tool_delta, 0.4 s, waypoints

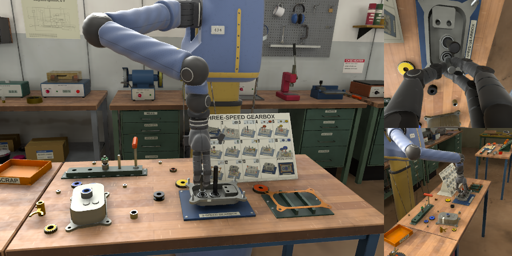R 39 457 860, 6 99 -9, 13 -9 -99, 0, tips 0 -11 176, 15 16 178, -15 0 174. Base. Camera 552, 1 31 95, 100 -2 0

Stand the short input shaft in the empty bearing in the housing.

R500499509499501500500t500514493i500480491m500495497 B500500499
